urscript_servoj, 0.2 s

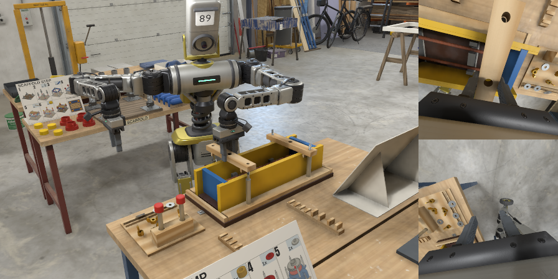R joints 82 103 -76 130 -84 93 100, 269 -401 1029, 1 1 -100, -96 -29 -1, 50. L joints 86 15 -87 93 -94 93 99, 420 0 989, 0 0 -100, 35 -94 0, 39. Torso joints 451. Base. Camera 1664 -359 1604, -90 21 -39, 24 97 -5
servoj([1.4339, 1.7990, -1.3239, 2.2667, -1.4701, 1.6292, 1.7474]) # right
rq_move(139) # right
servoj([1.5008, 0.2554, -1.5127, 1.6309, -1.6406, 1.6168, 1.7334]) # left
rq_move(164) # left
set_torso([0.451])
set_base([0.000, 0.000, 0.0000])

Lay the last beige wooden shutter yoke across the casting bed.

servoj([1.4975, 0.2555, -1.5157, 1.6297, -1.6452, 1.6124, 1.7327]) # left
rq_move(187) # left
set_base([0.000, 0.000, 0.0002])
